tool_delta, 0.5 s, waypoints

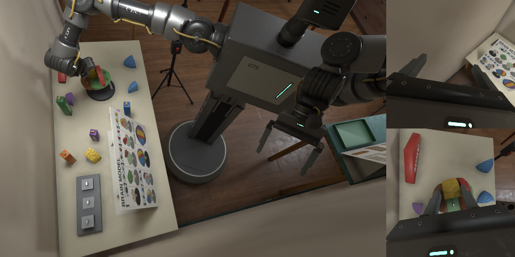R -306 968 684, 1 83 55, 87 -28 40, 48. L 352 524 159, -19 71 -68, -78 32 54, 110. Base. Camera 1955, 19 90 39, 98 -21 0

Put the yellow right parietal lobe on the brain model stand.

R510506482500500500500 L500500500 B500500500
